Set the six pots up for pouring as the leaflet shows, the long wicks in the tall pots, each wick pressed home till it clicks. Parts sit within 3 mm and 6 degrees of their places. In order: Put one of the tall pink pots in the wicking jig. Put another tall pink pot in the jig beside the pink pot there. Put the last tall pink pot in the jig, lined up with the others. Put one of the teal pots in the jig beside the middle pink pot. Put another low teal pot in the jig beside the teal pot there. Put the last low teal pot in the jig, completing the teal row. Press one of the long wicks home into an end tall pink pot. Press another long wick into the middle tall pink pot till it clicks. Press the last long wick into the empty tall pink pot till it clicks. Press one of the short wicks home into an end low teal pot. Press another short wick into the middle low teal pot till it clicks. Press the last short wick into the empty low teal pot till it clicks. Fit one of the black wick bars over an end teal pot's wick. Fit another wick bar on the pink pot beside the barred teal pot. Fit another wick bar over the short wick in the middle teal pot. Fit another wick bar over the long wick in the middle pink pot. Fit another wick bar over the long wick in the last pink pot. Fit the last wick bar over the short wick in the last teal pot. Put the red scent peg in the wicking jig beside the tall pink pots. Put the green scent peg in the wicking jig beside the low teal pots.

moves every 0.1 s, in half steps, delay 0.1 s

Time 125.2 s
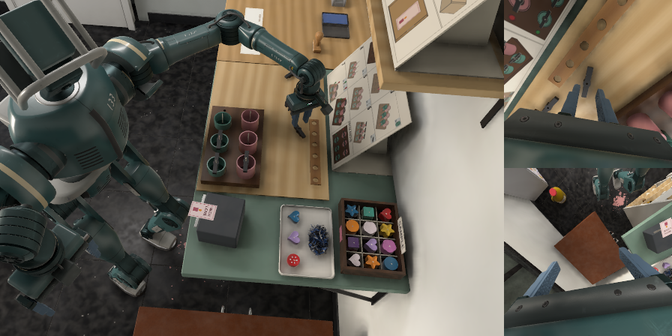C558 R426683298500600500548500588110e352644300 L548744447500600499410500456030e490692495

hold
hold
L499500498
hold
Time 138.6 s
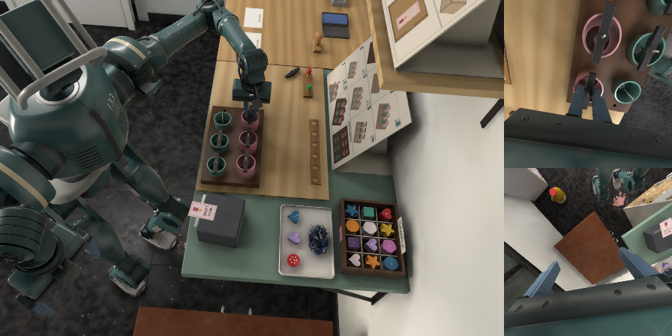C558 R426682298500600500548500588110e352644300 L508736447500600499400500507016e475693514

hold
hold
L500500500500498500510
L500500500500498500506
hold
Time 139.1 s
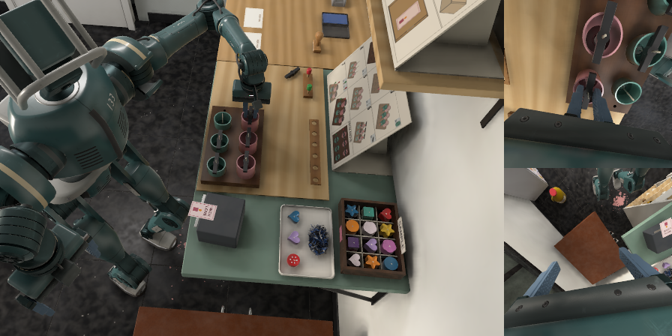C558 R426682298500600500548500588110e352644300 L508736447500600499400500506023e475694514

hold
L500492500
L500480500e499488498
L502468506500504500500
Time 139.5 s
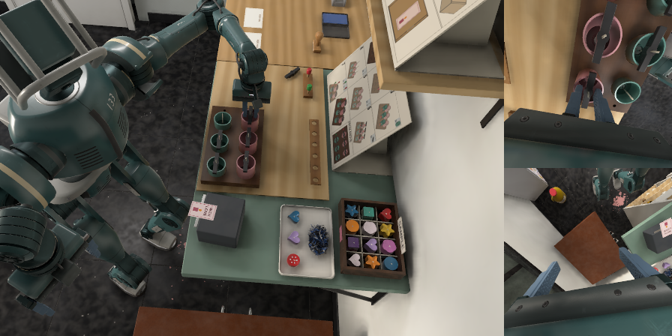C558 R426682298500600500548500588110e352644300 L508736447500600499400500506022e475693514

L508458514500508500500
L521466534500512500508
L537482560500518500500
L547500580500524500500
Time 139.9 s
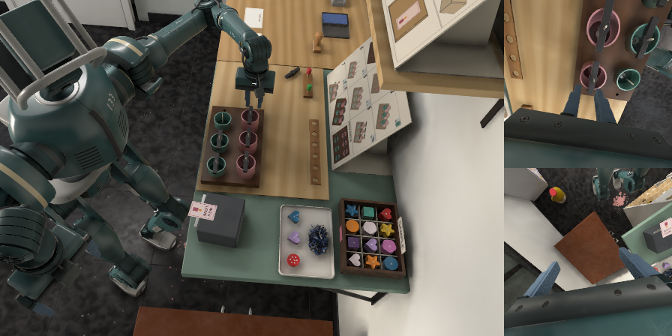C558 R426683298500600500548500588110e352644300 L511728452500600499401500513029e474692515

L552510584500526500500
L552514586502526499500
L552518586502528499500
L552522586500528500500
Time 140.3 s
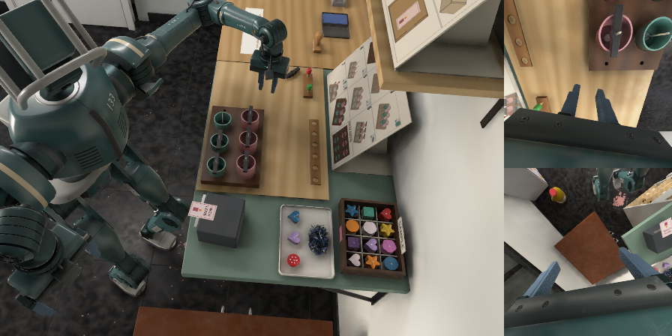C558 R426682298500600500548500588110e352644300 L522730471500600499405500533030e468694520

L552524584500526500500
L552526586501526497500
L551528583501528497500
L551528583502528499500
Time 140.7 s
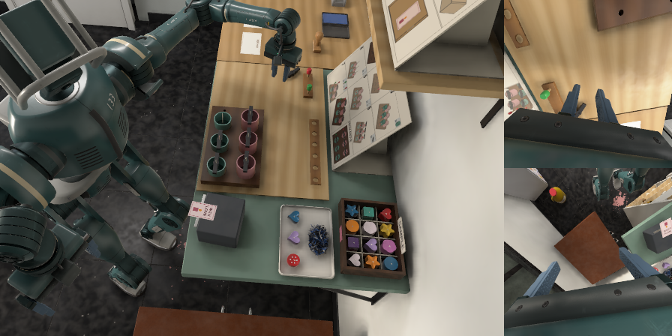C558 R426682298500600500548500588110e352644300 L533735491500600499414501551030e466695521

L550530581502526499500
L548532575501524497500
L538530564500522500500
L529524548500518500500
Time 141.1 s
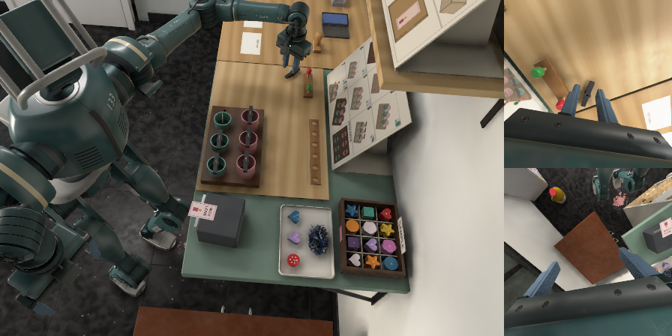C558 R426682298500600500548500588110e352644300 L543742508500600499425501567030e468695519

L520520526501510497500
L510514513501506497500
hold
L502500499
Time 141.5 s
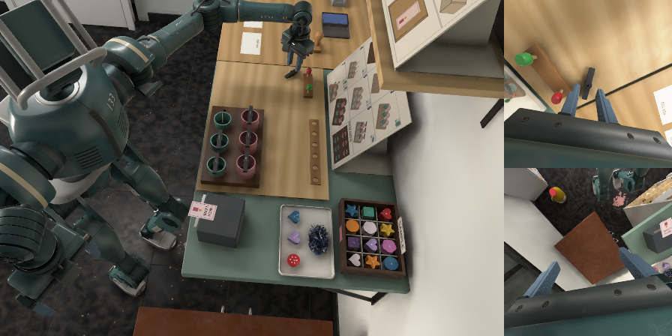C558 R426682298500600500548500588110e352644300 L547746514501600499431501572030e471696517

hold
hold
hold
L500508500
L497518499
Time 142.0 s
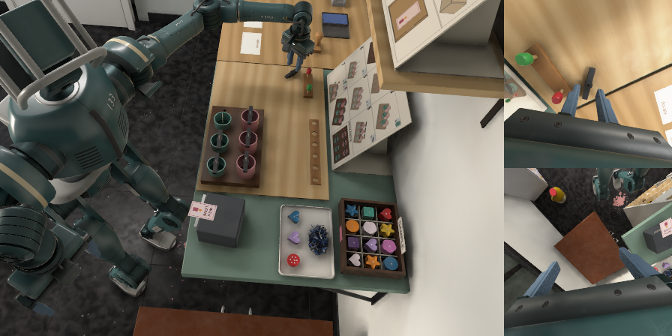C558 R426682298500600500548500588110e352644300 L547746514501600499431502572030e471696517

L497528499
L498530501
L500524500
L500516500
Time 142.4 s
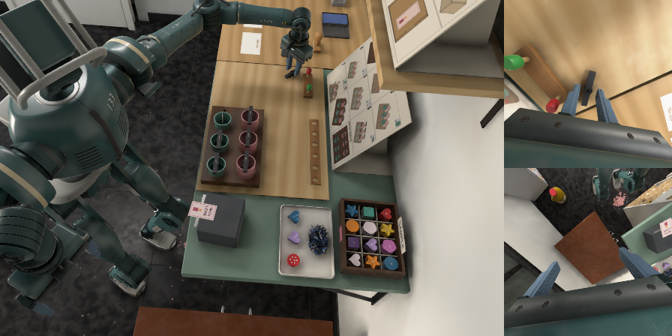C558 R426682298500600500548500588110e352644300 L547752514501600499431501572030e471697517

hold
hold
L500500500500500500480
hold
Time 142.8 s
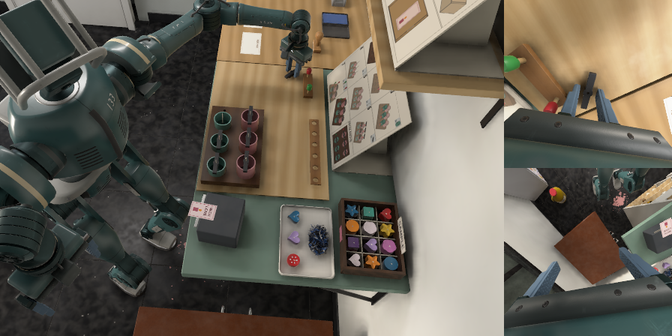C558 R426682298500600500548500588110e352644300 L547753513501600499431501572030e471697517

hold
hold
L500498500
L495490493500498500500
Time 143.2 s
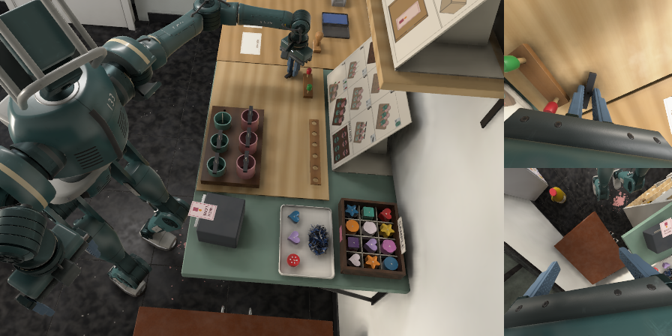C558 R426682298500600500548500588110e352644300 L547753513501600499431501572016e471697517

L487480484500494500500
L468472466500488500500
L448468446500482500500
L437468434500478500500
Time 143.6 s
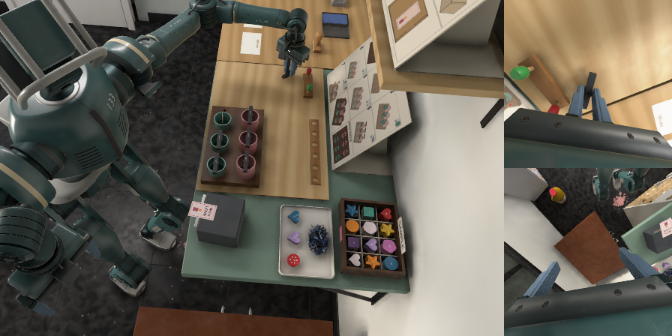C558 R426682298500600500548500588110e352644300 L542748508501600499426501567016e468696520

L430468428499476503500
L429470426499474503500
Re502500499 L431472425498474501500e477508512
L431474425498476501500
